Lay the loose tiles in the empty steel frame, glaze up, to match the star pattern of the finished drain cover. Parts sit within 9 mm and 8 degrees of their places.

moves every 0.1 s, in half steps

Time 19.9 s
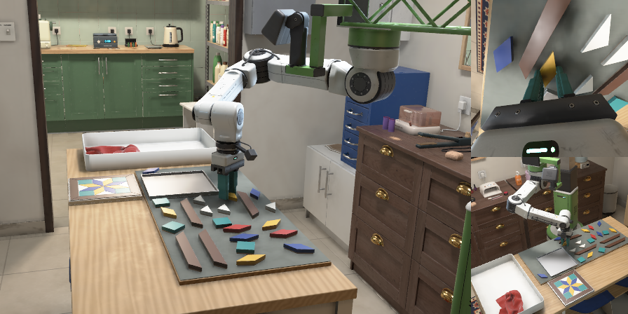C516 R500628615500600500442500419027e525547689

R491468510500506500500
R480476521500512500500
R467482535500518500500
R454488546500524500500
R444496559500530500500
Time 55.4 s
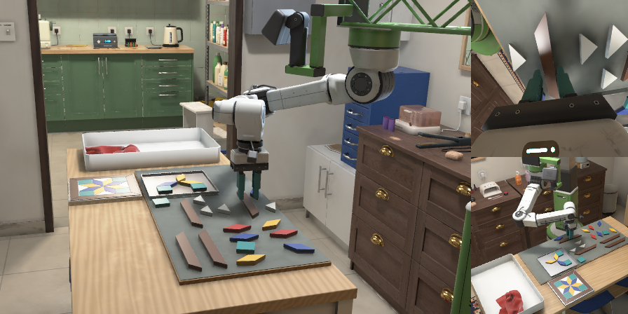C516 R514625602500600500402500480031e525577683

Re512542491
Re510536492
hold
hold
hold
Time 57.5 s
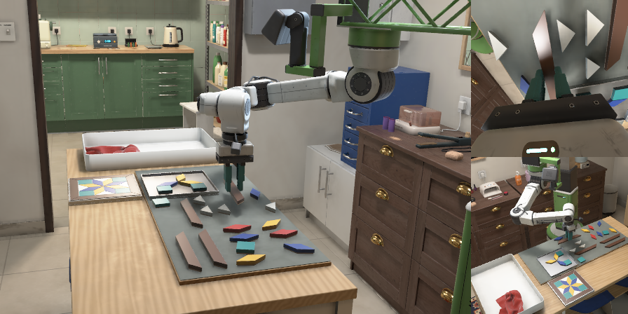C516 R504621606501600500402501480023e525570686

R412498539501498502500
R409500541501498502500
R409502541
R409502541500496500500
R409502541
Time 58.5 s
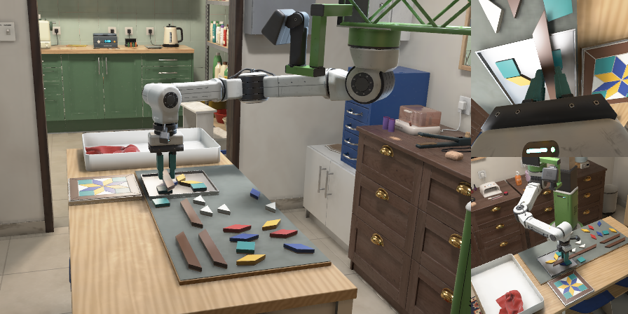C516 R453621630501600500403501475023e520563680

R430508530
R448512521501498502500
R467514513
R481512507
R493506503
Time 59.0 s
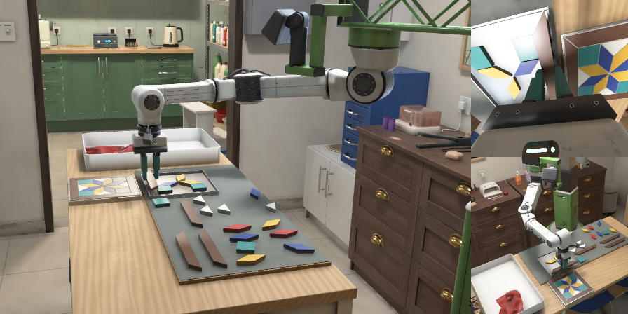C516 R443624635500600500403500474023e516563673

hold
hold
R500502500
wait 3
R500504500
R500508500
R500512500
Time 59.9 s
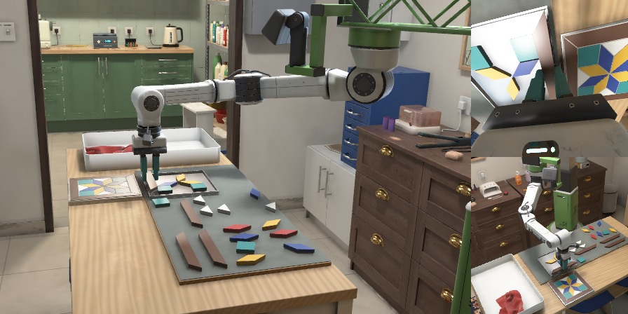C516 R443625635500600500403500474023e516563673

R502514499
R502514499
R500512500
R500510500
hold
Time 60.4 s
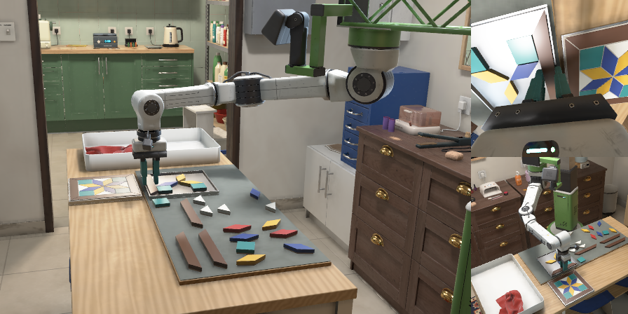C516 R443628635500600500403500474023e516565673

hold
hold
R500502500500500500510
R500502500500500500506
hold
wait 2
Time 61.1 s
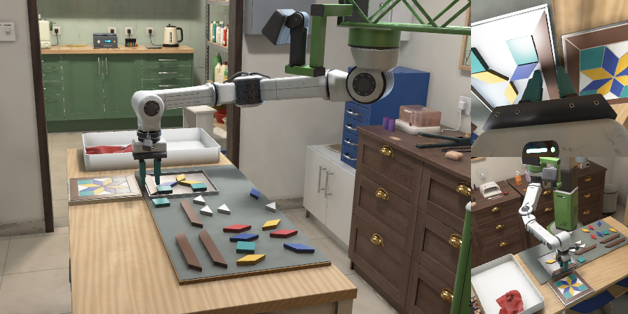C516 R443628635500600500403500474029e516565673

hold
R500496500
R500484500
R500482500
hold
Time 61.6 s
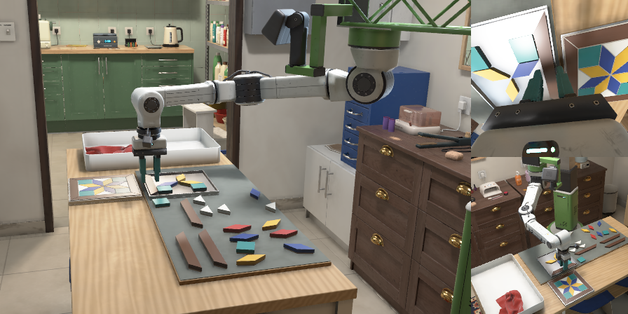C516 R443625635500600500403500474029e516563673

hold
hold
R502496499
R500486500e501484502
R500470500e501470502
R500456500e501458502
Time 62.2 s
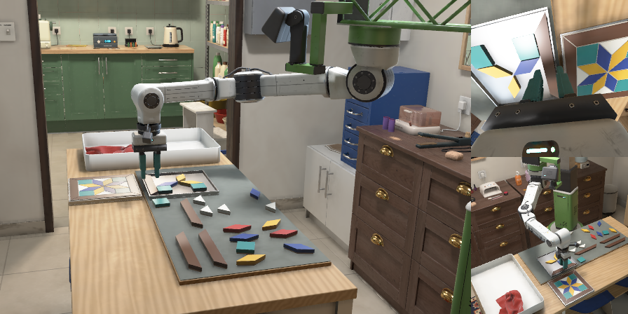C516 R443621635500600500403500474029e516560673

R500456500e501454502
R500462500e500456500
R500462500e500456500
R500462500e500456500
R500460500e501454502
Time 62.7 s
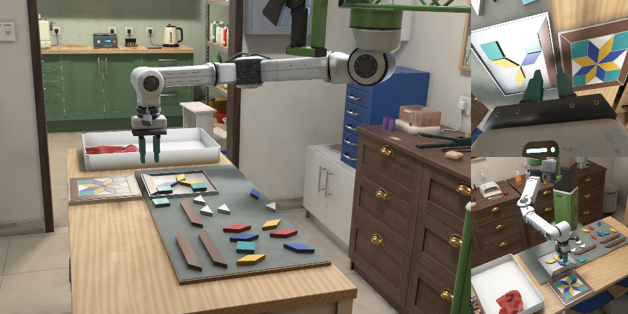C516 R443610635500600500403500474029e516549673

R502464499e501458502
R502464499e501458502
R500466500e500458500
R500476500e500464500
Re500480500
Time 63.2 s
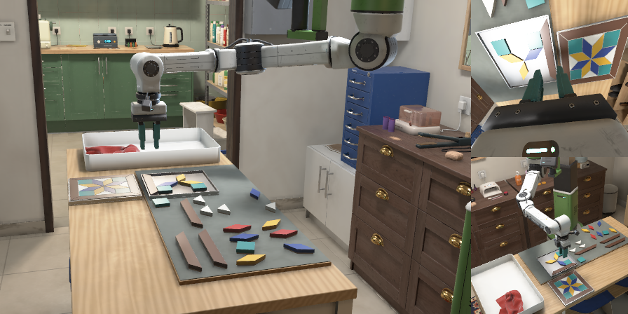C516 R443600635500600500403500474029e516539673

hold
hold
hold
hold
R503508490
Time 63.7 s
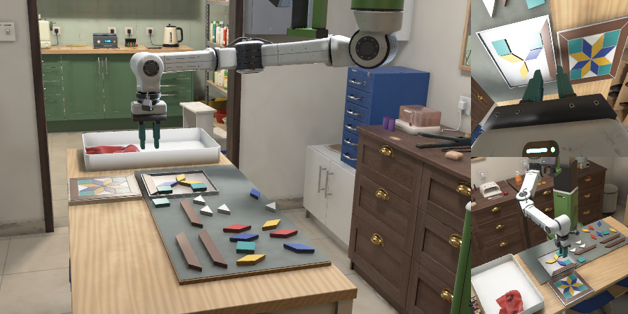C516 R443600635500600500403500474029e516539673

R505516481
R510526466
R516534453
R523540435
R527540422
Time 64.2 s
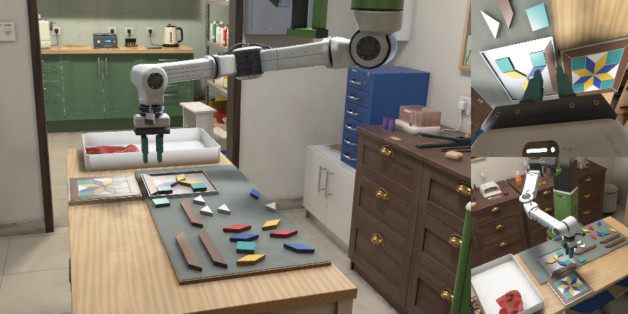C516 R446607624500600500403500474029e515543669

R529538411
R531536404
R534532401
R534528401
R534524401
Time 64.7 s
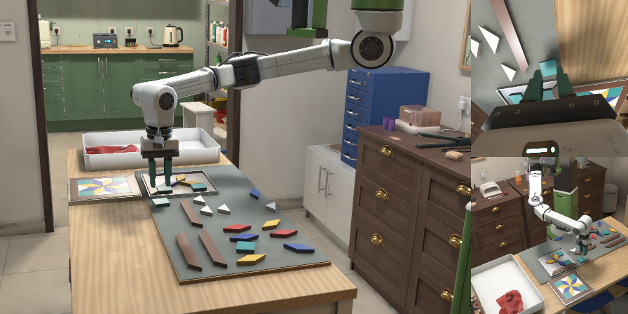C516 R455617596500600500403500474029e512548657

R533522399
R533520399498498501500
R533520399e496514431
R535518398
R535514398
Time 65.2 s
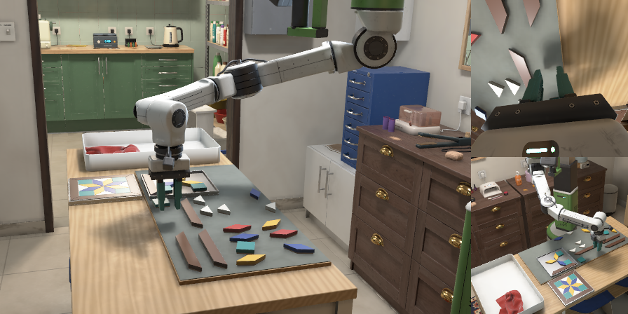C516 R463621571500600500404500474029e510551638

R535514398
R533512399
R532512397
R533510399
R532508408
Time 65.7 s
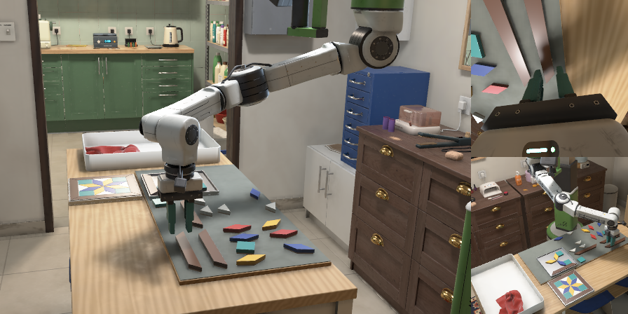C516 R473624541500600500404500474029e512551613

R526506421
R518504441
R511504463
R505504481
R503502490
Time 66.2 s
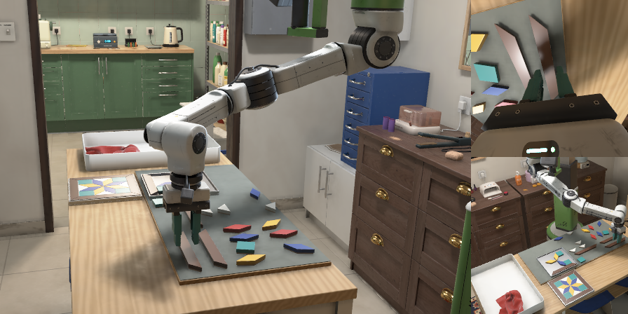C516 R476625529500600500404500474029e517551599

R501502497
hold
hold
hold
R501514502
R501526502500500500490
